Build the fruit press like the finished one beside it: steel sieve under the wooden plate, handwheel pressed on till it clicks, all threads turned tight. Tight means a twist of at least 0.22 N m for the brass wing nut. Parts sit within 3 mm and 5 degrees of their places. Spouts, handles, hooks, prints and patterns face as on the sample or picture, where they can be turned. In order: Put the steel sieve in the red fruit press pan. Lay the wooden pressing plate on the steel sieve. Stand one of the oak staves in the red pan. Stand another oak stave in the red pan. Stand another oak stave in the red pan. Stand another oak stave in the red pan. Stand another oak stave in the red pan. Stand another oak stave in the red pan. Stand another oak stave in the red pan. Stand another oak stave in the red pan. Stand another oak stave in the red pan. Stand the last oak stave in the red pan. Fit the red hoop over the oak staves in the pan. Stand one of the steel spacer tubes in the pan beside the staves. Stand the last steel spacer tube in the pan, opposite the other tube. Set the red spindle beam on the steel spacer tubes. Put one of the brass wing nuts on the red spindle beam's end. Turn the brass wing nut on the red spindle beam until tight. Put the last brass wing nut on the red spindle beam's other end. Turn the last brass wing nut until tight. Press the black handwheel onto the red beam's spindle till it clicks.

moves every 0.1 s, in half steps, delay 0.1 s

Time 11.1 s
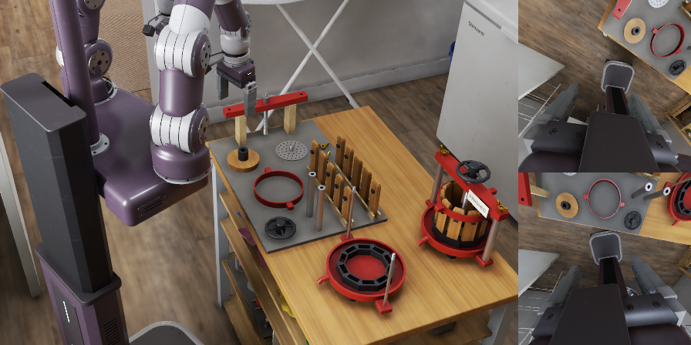C540 R488763629500600499569499428094e475652585 L443761675500600499569500427094e418649642

B504501556
B503500546
B503500536
B502500525
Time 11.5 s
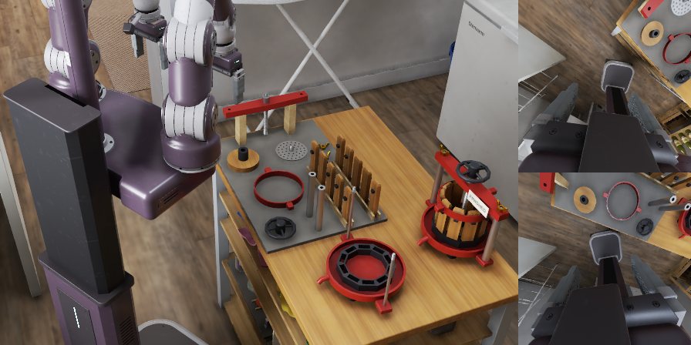C540 R480763641500600499579499439094e473652596 L428761679500600499579500439094e408649642

B501500514
B500500507
B501500513
B503499527
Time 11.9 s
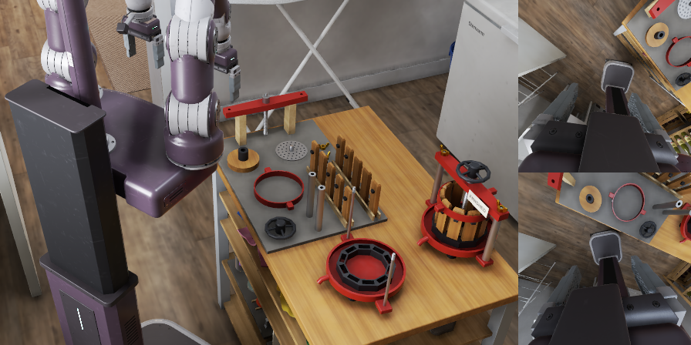C540 R477763643500600499582499443094e472652599 L424761680500600499582500442094e405649642

B504497542
B505497554
R501500497 B506497563
B507496570
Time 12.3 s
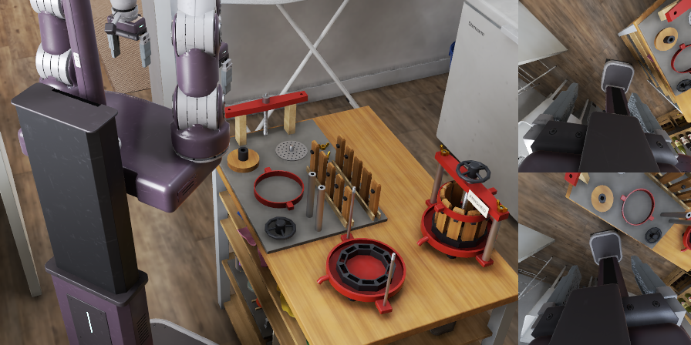C540 R470763651500600499589500454094e471652605 L412761680500600499589500454094e399649640

B507496574
B507496575
B507497573
B507497567
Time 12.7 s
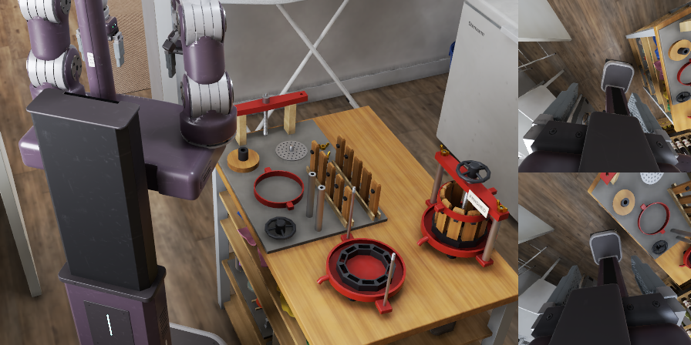C540 R456763662500600499597499474094e467652617 L393761677500600499597500474094e389649636

B506497558
B504497547
B503498534
B502499519
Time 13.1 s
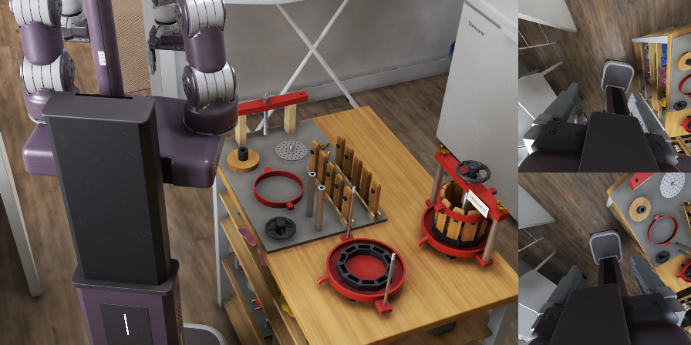C540 R444763668501600499600499490094e462652626 L379761673500600499599500490094e381649631

hold
hold
hold
hold
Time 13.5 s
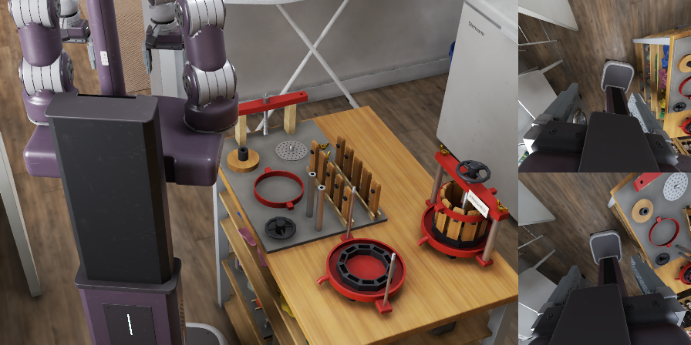C540 R442763668500600499600499492094e460652627 L378761672500600499600500492094e380649629

E499500
E487500
E464501
E432502
E400503
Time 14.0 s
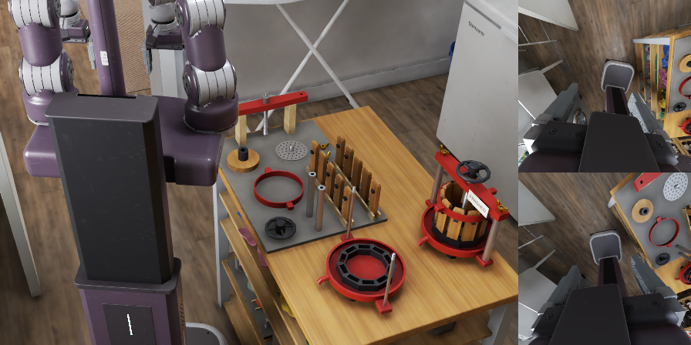C540 R442763668500600499600499492094e460652627 L378761672500600499600500492094e380649630

E373504
E353505
E342505
E342505
